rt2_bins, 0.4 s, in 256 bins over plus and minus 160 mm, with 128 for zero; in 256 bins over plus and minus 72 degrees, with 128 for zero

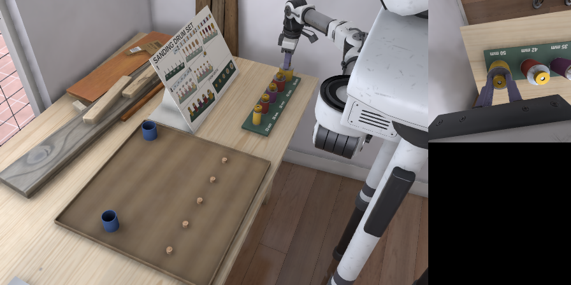R 547 -597 90, 0 0 -100, -15 99 0, 27. Base. Camera 196 713 952, 32 -63 -70, -89 -46 1

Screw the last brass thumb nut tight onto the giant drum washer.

0 128 129 128 128 128 128 163 128 128 128
